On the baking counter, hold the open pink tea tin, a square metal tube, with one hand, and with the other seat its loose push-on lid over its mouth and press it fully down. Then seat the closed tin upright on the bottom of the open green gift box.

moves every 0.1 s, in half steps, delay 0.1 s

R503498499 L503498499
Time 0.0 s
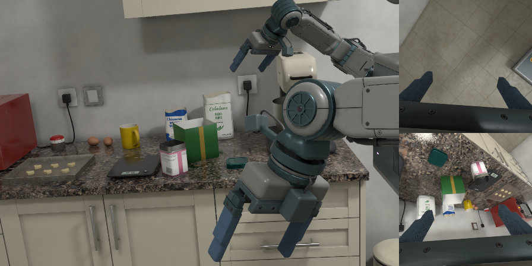C515 R531549619450573547422485440110e619549645 L504581398459590513582530549110e591522327

R503492499e500494500 L503492499
R503478499e500482500 L503478499e500478500
R503460499e500462500 L503460499e500462500
R503444499e508438498 L503444499e502446501
R503436499e508430498 L503436499e502438501
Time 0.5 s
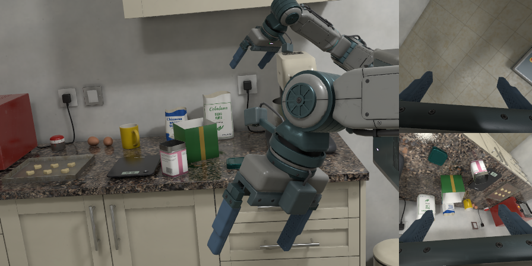C515 R531545619450573547422485440110e620544645 L504577398459590513582530549110e591517327

R503440499e497444501 L503440499e498442499
R503454499e492464502 L503456499e498456499
Re492484502 L501476498
hold
hold
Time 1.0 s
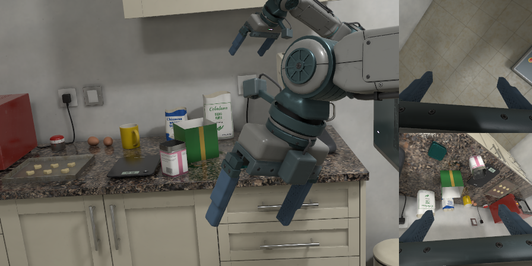C515 R530537619450573547422485440110e619537645 L504569398459590513582530549110e591510327

hold
hold
R500498507498504503500e487514501 L510504507507500497500
R491500516493510507500e477526501 L515514517513498492500
R481502528486518510500e482524502 L522526532525498485500
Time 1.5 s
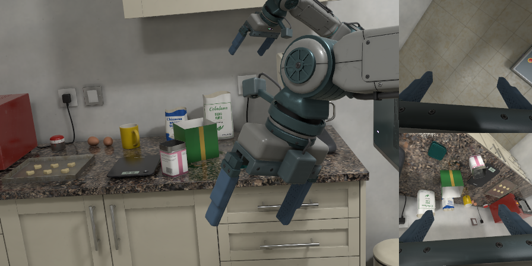C515 R530537619450573547421484441110e618538646 L505570398460590516582528550110e591512326

R472502537482524512500e494506501 L529536542531498480500
R468504543477530516500e490512500 L536540554539498476500
R466506542476532520500 L541542560541498472500
R466508540475534522500 L546538563542500471500e480630486
R466510540477534523500 L546534568542500471500e483610493
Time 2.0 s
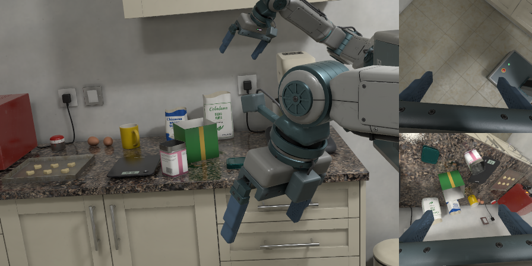C515 R524538627451575545414468460110e616541646 L511578408474589536584502554110e588531323

R464514538477534523500 L548526572542502471500
R464514536476534525500 L548520572542504471500
R466516532476536525500 L548514572542506471500
R467518531476536525500 L547510569543508469500
R469518527477536523500 L546504568542508471500
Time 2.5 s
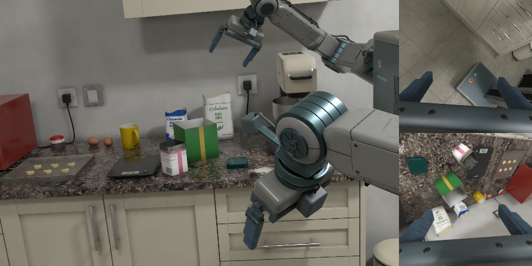C515 R517541633450574545414451485110e612548646 L519582421490580559583474550110e585548322

R468520526479536524500 L544498564542510471500
R469522525479534524500 L541492564544510472500
R468524526479534524500 L538486562544512472500
R470522526477534523500 L534480560544512472500
R471520524477536523500 L530476555544514472500
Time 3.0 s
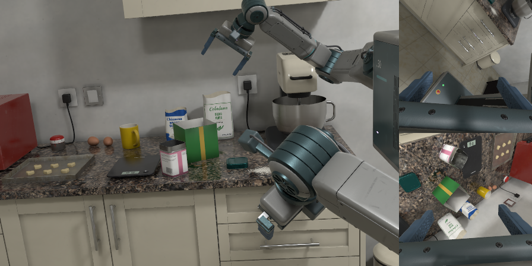C515 R509546639449573545424437516110e605558645 L527581435511558581576443531110e581581330

R474516524479536524500 L524472550542514473500
R475512522479536524500 L518468544542514473500
R478508521479536524500 L512464540542514473500
R479506520479536524500 L507462536544514474500
R480504518479536524500 L497462529544514474500
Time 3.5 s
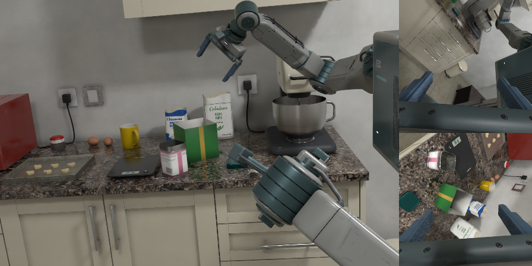C515 R504549644448572547442431542110e599565643 L530575444527529592566425505110e577605345

R480504518480538525500 L487460525544516474500
R480504515480536525500 L476460520543516476500
R478506514479536524500 L470460516543516476500
R479506513479536524500 L460462512544514474500
R479506510479536524500 L453464509544514474500
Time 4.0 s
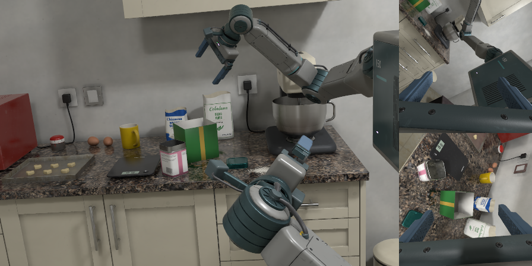C515 R499550647449570549466431564110e592572640 L526568448539496592551418475110e571622365

R480504508480536523500 L442466507544514474500
R478506507480536523500 L434470504544516474500
R478506504480536523500 L425474504542516473500
R478506504479536524500 L417478504542516473500
R479506503479536524500 L409482506541516472500
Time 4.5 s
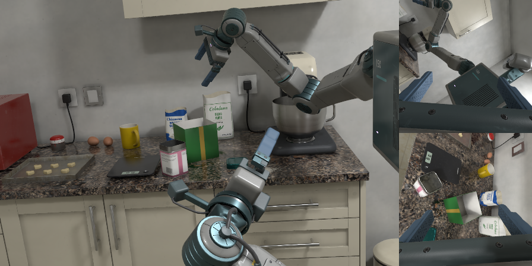C515 R495552649450570552494438578110e583578635 L512563450544463582533422447110e563632388

R478506500479536524500 L403486507541518472500
R478504497479536524500 L398490510539518471500
R476506496479536524500 L393494514539518471500
R475514495479536524500 L389498521538518470500
R473522494479536524500 L386502529536520469500
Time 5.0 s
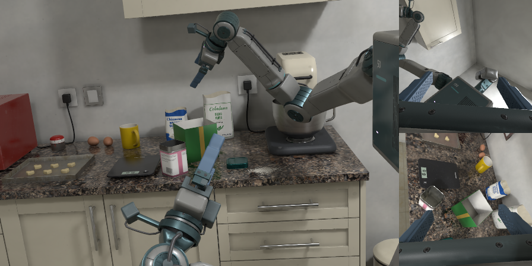C515 R490554649452569553523451584110e575583630 L492561452543435563511435425110e552632410

R470544491479536524500 L387506537534520468500
R465564491479536524500 L386510546533522467500
R462586488478536521500 L387514556531522465500
R460598487480536523500 L388516564529524464500
R461608486480536523500 L393518575528524463500
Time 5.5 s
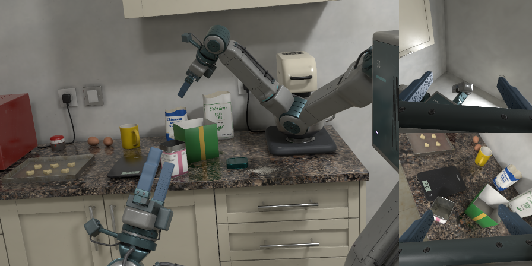C515 R483565648454570555548468582110e571590625 L472563460535416542488451413110e542628426

R465612483479536524500 L398520585526526462500
R470614480479536524500 L406520595524526461500
R476616479480536523500 L412522604522528461500
R480612479483534522500 L425522606518526464500
R485602480485532519500 L439522604514526466500
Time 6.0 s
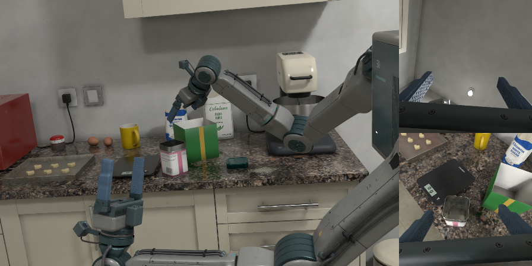C515 R476590645457571556572490569110e572605614 L450568480516403520460475412110e530614448

R489582480489526517500 L456518586510520471500
R494560484491520513500 L471512567506516477500
R499536487 L485506540
hold
L501498506499502497500
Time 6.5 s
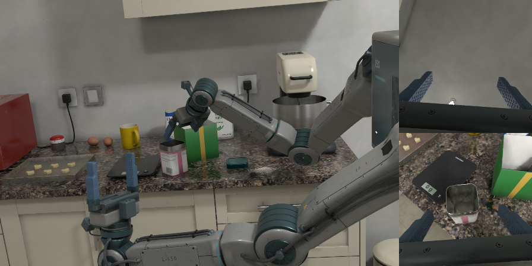C515 R474602642458571557581500559110e573612609 L443572493503401515449485415110e526606456

hold
hold
hold
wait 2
R504494498 L503496495
R505492496 L505494493
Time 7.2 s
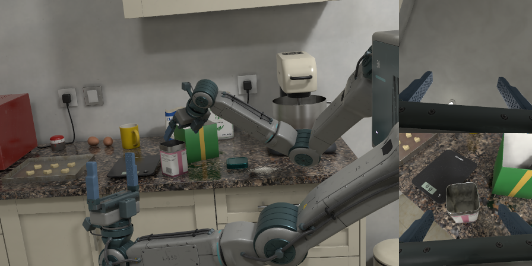C515 R474602642458571557581500559110e573612609 L443571493503401515448485416110e526606457

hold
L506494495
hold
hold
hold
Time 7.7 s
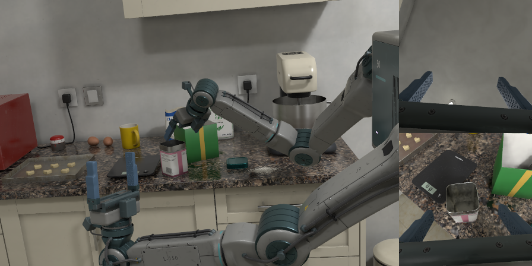C515 R475602642458571557581500559110e573612609 L444571493503401515448485416110e527607456

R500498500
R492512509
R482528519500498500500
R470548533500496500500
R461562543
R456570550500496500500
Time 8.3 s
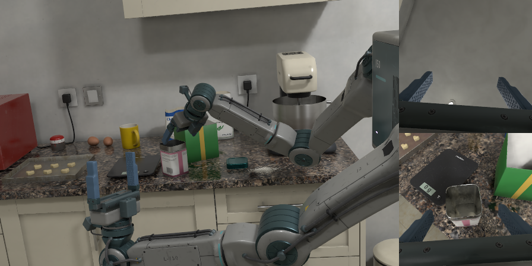C515 R471608646458571556580500560110e573613608 L444571493503401515448485416110e527607456

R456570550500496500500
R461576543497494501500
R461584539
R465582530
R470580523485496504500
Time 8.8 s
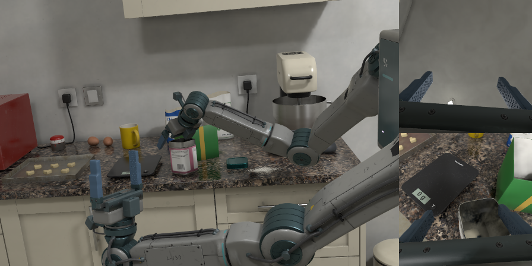C515 R466611653459567562579493561110e568612605 L446570490504401514448486416110e526606456

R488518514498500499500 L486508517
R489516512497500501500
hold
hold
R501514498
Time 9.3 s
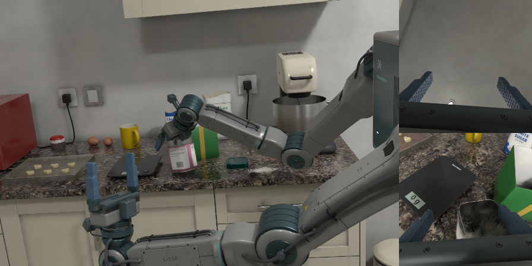C515 R464612656462566565579486560110e566612604 L443571492503401515448486416110e527606456

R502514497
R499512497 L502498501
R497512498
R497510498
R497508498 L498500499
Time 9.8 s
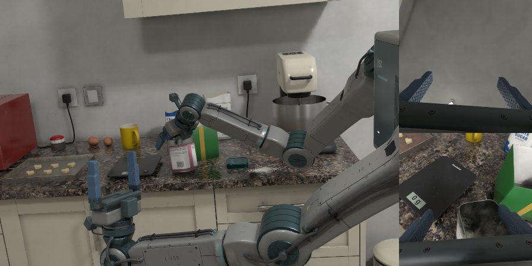C515 R465611656461566564579489560110e567612605 L444571492503401515448486416110e527606456

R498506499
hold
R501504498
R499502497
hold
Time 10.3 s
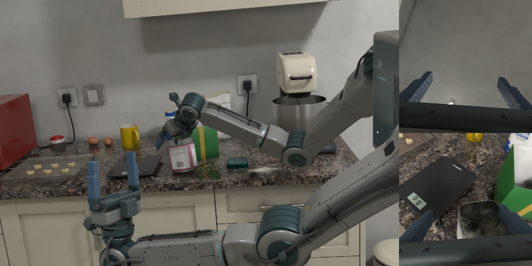C515 R465611656461567563579490560110e567612606 L444571492503401515448485416110e527607456

R501500496
R504498491
R509494484
R514490480
R516486477
